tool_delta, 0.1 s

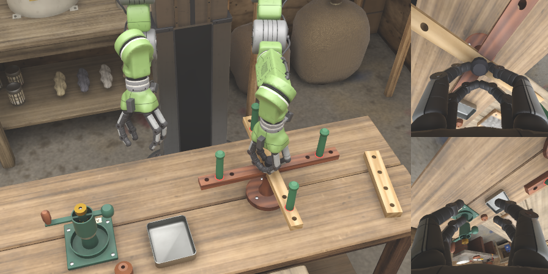R -166 1002 949, 3 94 -34, 92 -16 -35, 55, tips 19 -35 146, 18 36 147, -18 35 146, -18 -35 147. L 163 1056 911, 0 100 0, 75 0 -67, 24, tips 19 20 146, 18 -21 146, -18 -5 141, -18 5 141. Base. Camera 2003, 0 72 69, 100 0 0

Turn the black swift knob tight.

R500500500500500500499t500500500i500500500m500501500r500499500 L502493500500500553485t500473487i500538479m500522487r500478487 B500500500
